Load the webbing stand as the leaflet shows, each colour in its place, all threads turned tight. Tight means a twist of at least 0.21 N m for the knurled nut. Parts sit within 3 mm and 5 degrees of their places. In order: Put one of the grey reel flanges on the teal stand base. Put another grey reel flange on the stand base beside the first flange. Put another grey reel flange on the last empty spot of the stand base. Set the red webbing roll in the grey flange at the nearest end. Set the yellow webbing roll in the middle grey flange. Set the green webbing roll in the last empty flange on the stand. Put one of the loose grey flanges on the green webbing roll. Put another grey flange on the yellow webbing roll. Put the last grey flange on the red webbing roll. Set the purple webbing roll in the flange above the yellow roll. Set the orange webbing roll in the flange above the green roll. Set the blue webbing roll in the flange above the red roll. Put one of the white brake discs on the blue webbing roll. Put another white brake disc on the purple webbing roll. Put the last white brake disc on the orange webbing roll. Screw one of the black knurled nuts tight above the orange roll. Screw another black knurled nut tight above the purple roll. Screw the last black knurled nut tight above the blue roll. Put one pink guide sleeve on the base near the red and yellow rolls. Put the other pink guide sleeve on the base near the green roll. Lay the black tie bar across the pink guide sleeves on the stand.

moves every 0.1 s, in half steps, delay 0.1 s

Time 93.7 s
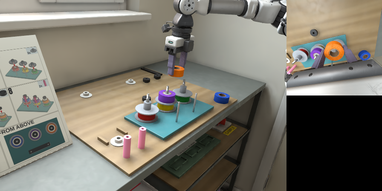C524 R538570459500600501568500574056e626514467

R531536484e530516495
R510536494e511514501
R501524498
R499510502
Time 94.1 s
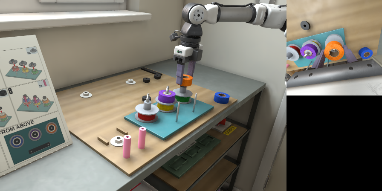C524 R544577456500600500568500574056e633517466

hold
hold
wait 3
R500504500
R500510500
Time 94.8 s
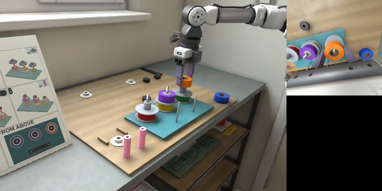C524 R544578456500600500568500574056e633518466

R500514500
R500514500
R500510500
hold
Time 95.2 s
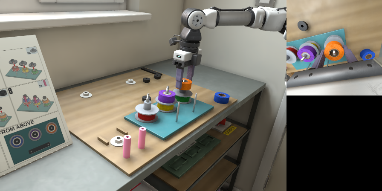C524 R544581456500600500568500574056e633519466

hold
hold
R500504500
R500510500
R500516500
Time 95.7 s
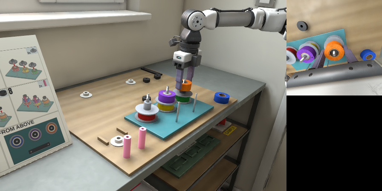C524 R544582456500600500568500574056e633520466

R500520500
R500516500
R500510500500500500518
hold
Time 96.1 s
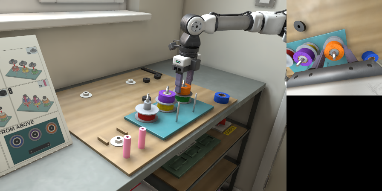C524 R544585456500600500568500574056e633522467

R500502500
hold
hold
hold
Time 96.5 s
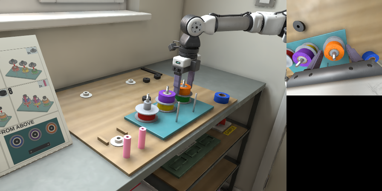C524 R544586456500600500568500574074e633522467

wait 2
R501478498
R508454502e512474490
R534440509e539470477
R564442516e570478465
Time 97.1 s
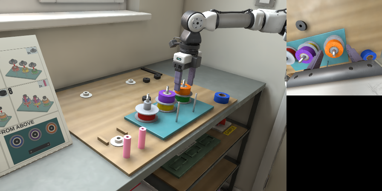C524 R544581456500600500568500574074e634519466

R589464520e592494453
R602492524
R604516525
R600532525
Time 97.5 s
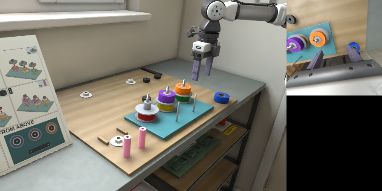C524 R562573460500600500568500574074e652518457

R591550521e579538440
R577560518500502500500e563534445
R548556512
R522544505
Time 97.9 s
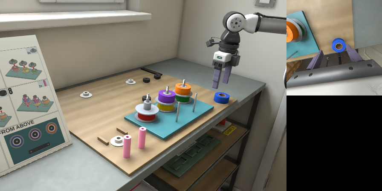C524 R582583465500600500568500573074e670527444

R508526502
R502510501
hold
hold
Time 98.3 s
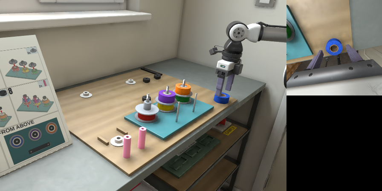C524 R585589466500600500568500573074e672530442

hold
R500500500
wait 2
R500508500
R500516500
R500526500
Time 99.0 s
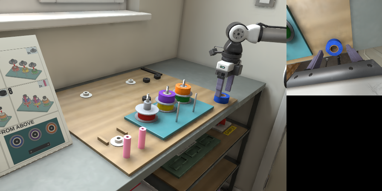C524 R585590466500600500568500573074e672531442

R500532500500500500477
R500524500
R500512500
hold
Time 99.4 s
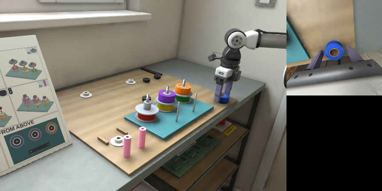C524 R585596466500600500568500573068e672534442

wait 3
R500500500500500500493
R500500500500500500504
hold
hold
R493480496
R483458489
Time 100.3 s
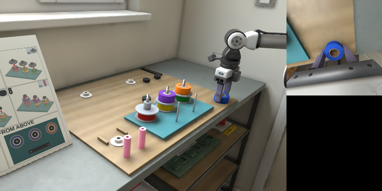C524 R585596466500600500568500573056e672534442

R461446475e474462525
R437442460
R421446452
R417454447
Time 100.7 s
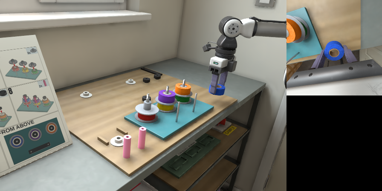C524 R575584459500600501568500573056e666527448

R415460446e415462555
R412462445e408458551
R412466445e400458545
R412468445
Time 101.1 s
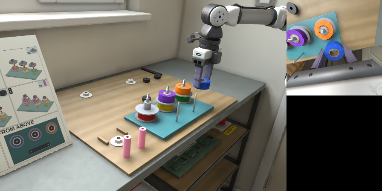C524 R555575447500600500568500573056e647519460

R410472444
R410474444
R409478445e384468514
R408480443e381488512
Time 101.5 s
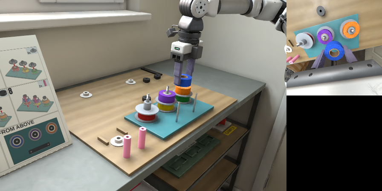C524 R536569435500600500568500573056e623511467

R408486443e376514512
R409496445e382510501
R423522453
R441544462
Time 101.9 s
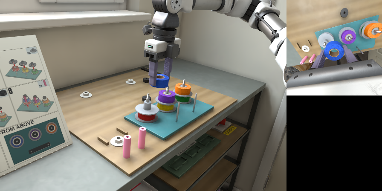C524 R516567423500600500568500573056e596510469

R468550479
R489544494
R500526500
R502510501
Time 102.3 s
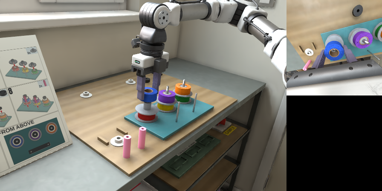C524 R510577419500600500568500573056e585514468

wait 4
R500500500
hold
hold
R500504500
R500510500
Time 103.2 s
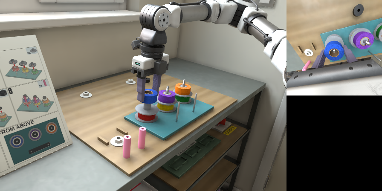C524 R510578419500600500568500573056e585515468

R500514500
R500516500e498500499
hold
hold
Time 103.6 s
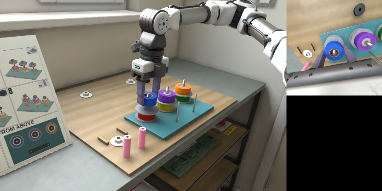C524 R510580419500600500568500573056e585516468

hold
R500506500
R500512500
R500516500
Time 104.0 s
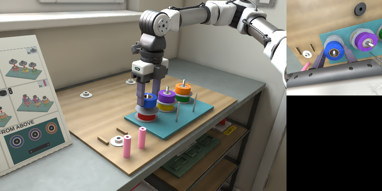C524 R510582419500600500568500573056e585516468

R500518500
R500514500
R500510500500500500518
R500506500
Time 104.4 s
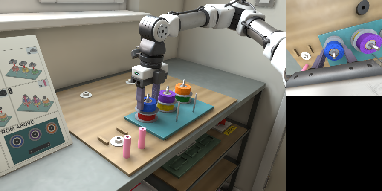C524 R510585419500600500568500573056e584518469

hold
hold
hold
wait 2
R500478500500500500464
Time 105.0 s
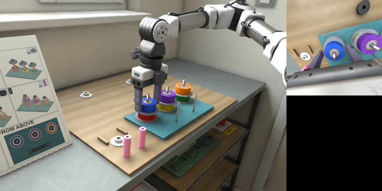C524 R510585419500600500568500573074e584518469

R497454496500498500500
R488436480500490500500e484468487
R474434459500482500500e461464480
R459462436501474498500
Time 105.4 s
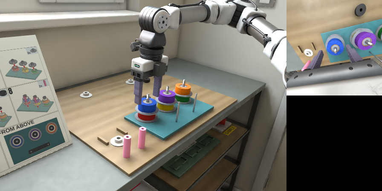C524 R509579418500600500567500574074e583514468

R450502419500470500500
R449536417500470500500
R453554421500470500500e412524465
R458564430500472500500e423530466
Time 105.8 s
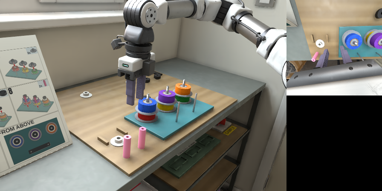C524 R499575401500600500549500587038e566514461

R463568442499476502500e435534468
R476560460499484502500
R490542481
R497524494500498500500
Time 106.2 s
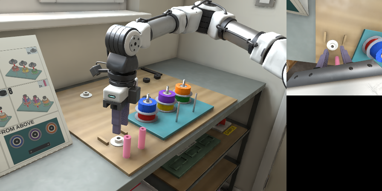C524 R491589388500600500533500595038e551521454

hold
R500502500
hold
hold
hold
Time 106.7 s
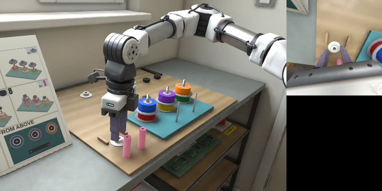C524 R490592388500600500532500595038e550523454

hold
R500504500
R500510500
R500516500
R500518500500500500474
R500514500
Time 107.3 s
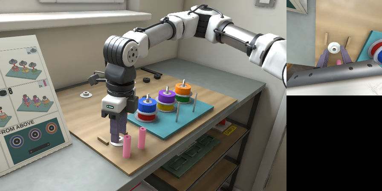C524 R490594388500600500532500595038e550524454

hold
R500502500
hold
hold
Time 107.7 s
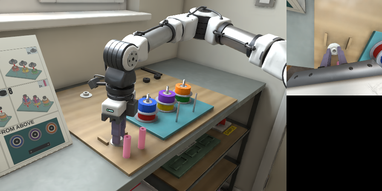C524 R490596388500600500532500595020e550525454

hold
hold
R504484505
R509466514
R518450530e535470519
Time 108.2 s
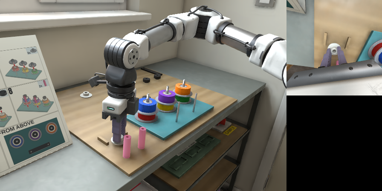C524 R491594388500600500532500595020e550524455

R529442549e555466529
R535438559e566468533
R539440563e570472530
R541442564e574474527
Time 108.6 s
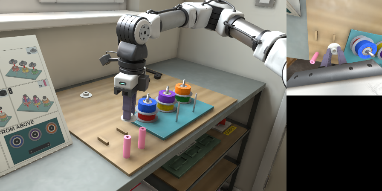C524 R497581399500600500532500595020e561518460

R542446567e576482527
R542454567e576488524
R539466563e569490518
R528488546
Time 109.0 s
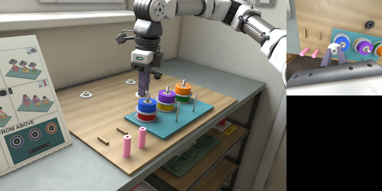C524 R507570414500600500532500595020e578514466

R516508526
R505512512
R501508503
hold
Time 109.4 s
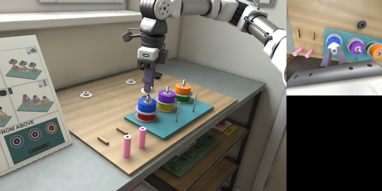C524 R510571419500600500532500595020e585514468

hold
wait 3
R500504500
R500510500
R500518500
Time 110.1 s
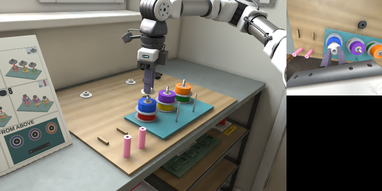C524 R510572419500600500532500595020e585515468

R500522500
R500524500
R500522500
R500514500
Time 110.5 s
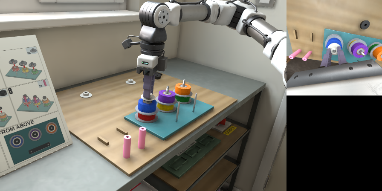C524 R510576419500600500532500595020e585517469

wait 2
R500500500
hold
R500502500
R500506500
R500508500
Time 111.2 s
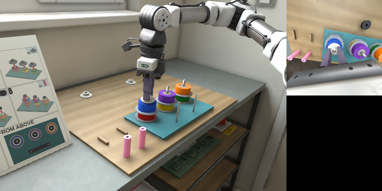C524 R510578419500600500532500595020e584518469

R500506500500500500518
R500504500
R500504500
hold
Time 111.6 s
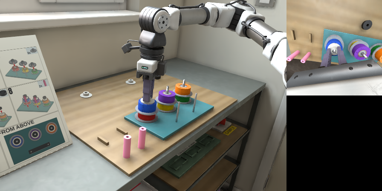C524 R510579419500600500532500595022e584519469

hold
hold
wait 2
R495484504
R485472512e496484495
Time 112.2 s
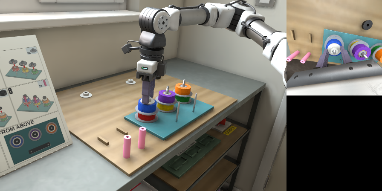C524 R510579419500600500532500595038e584519469

R457480530e481488492
R433494546e465506493
R419506555e457512491
R417512558e452514488
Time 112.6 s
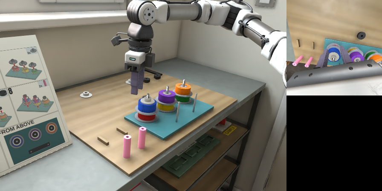C524 R499576426500600500532500595038e580518468

R417514560e448518486
R417518560e446518483
R416520557e443520479
R416522557e441522476
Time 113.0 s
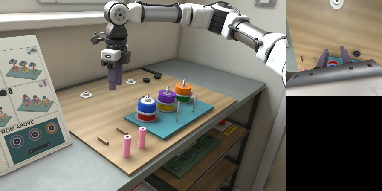C524 R481579439501600500532500595038e569521465

R417524558e436524471
R420530557e436524467
R422534554e433526460
R430536547e436528458
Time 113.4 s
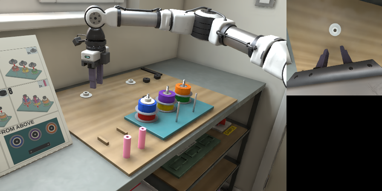C524 R463585452501600500532500595038e555527458

R451536533
R475532518
R489520508
R496508503
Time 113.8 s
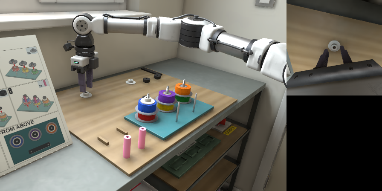C524 R455592458501600500532500595038e544532451

hold
hold
R500500500
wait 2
R500504500500502500500
R500510500
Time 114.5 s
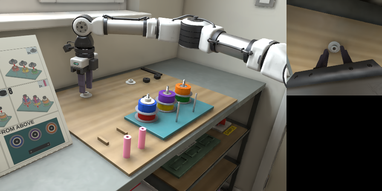C524 R454592458500600500532500595038e544533451

R500516500
R500518500500500500474
R500514500
R500508500
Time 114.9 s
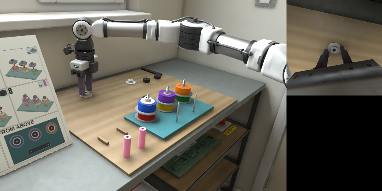C524 R454595458500600500533500594038e544534451

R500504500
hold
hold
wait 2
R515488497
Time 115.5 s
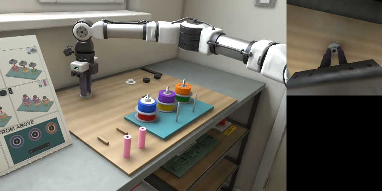C524 R454596458500600500533500594021e544535451

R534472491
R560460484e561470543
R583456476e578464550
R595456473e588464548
